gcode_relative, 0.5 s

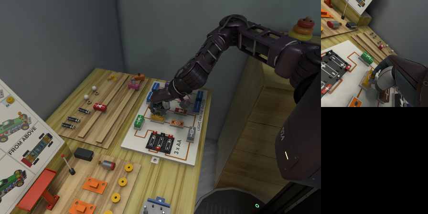R 461 -140 54, 3 1 -100, 100 1 3, 4, tips 12 29 102, 13 55 104, 5 36 63, -8 34 56, -18 33 50. Base. Camera 324 335 568, 19 -69 -70, -96 -28 2

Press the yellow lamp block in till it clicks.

G91 G1 X4.8 Y0.3 Z12.6 A0.0 B0.0 C0.0 S36.1
M100 (thumb) 1.0 -13.4 -0.5
M100 (index) 0.8 5.0 0.2
